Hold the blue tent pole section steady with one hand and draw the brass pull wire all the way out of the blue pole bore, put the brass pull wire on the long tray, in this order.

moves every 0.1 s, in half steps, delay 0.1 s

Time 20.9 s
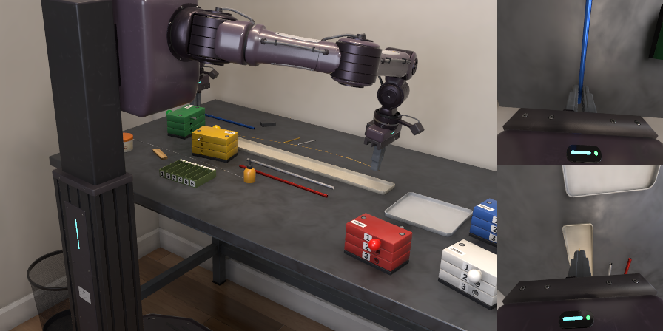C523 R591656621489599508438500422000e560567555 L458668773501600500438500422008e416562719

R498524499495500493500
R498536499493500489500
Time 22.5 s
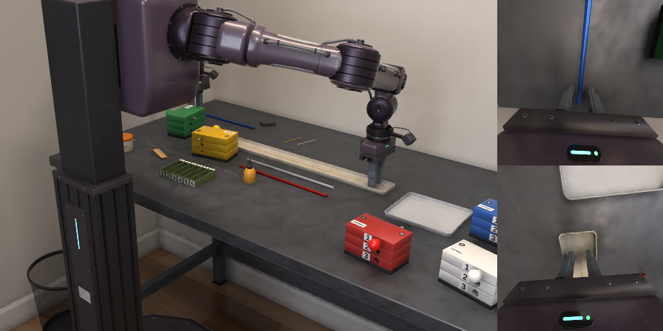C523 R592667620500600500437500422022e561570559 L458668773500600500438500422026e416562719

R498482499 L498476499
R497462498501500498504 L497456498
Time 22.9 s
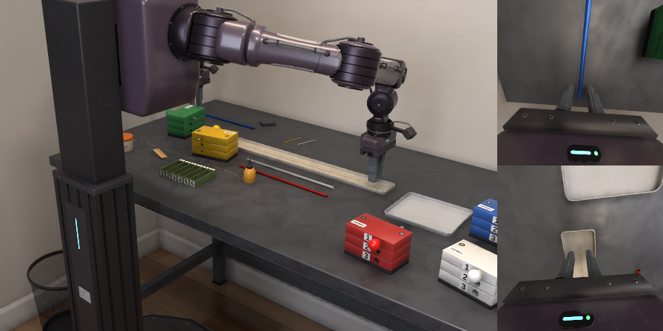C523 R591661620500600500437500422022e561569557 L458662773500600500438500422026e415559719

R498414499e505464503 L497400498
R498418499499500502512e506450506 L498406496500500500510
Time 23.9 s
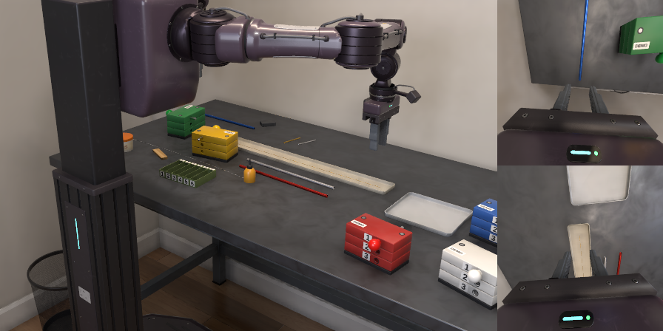C523 R591639620500600500437500422036e561557555 L458636773500600500438500422036e409543718

R498498499 L497498498
hold
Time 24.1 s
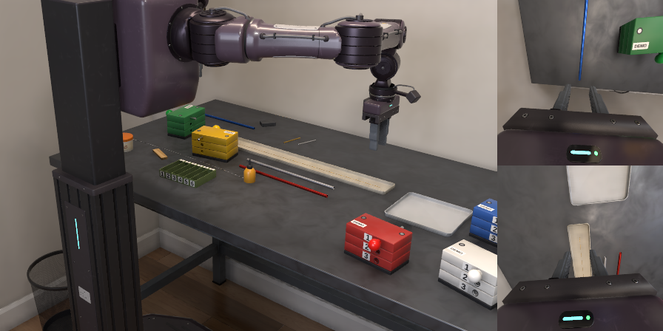C523 R591639620500600500437500422036e561557555 L458636773501600500438501422036e409543718

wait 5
L497500501
hold
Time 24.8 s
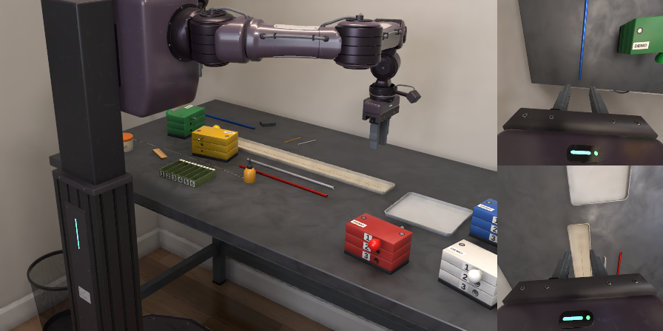C523 R591639620500600500437500422036e561557555 L458636773501600500438501422036e409543718

L497498498
hold
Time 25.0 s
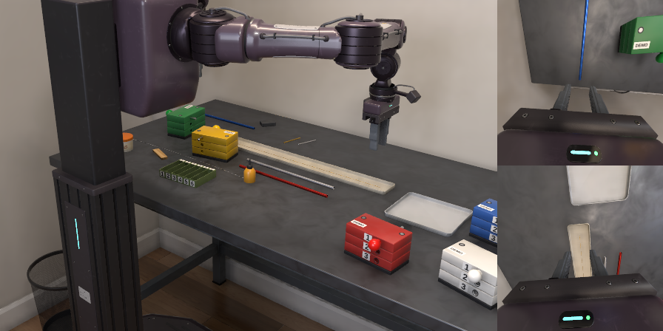C523 R591639620500600500437500422036e561557555 L458636773501600500438501422036e409543718

hold
hold
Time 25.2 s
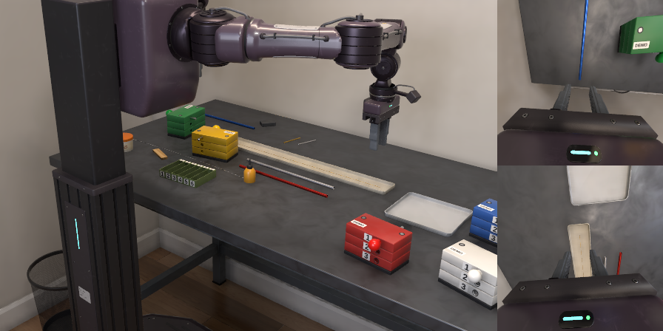C523 R591639620500600500437500422036e561557555 L458636773501600500438501422036e409543718

hold
hold
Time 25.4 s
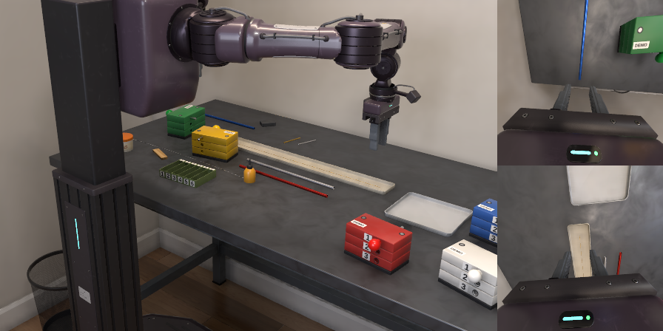C523 R591639620500600500437500422036e561557555 L458636773501600500438501422036e409543718

hold
hold
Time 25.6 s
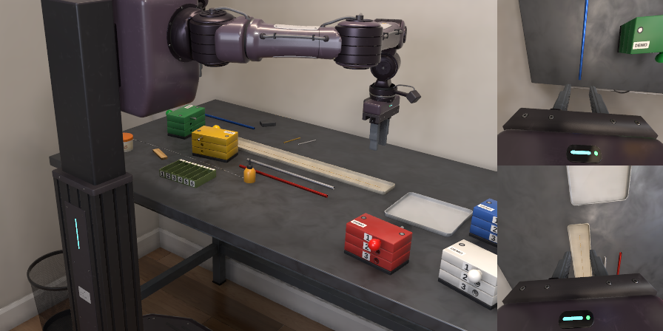C523 R591639620500600500437500422036e561557555 L458636773501600500438501422036e409543718

done
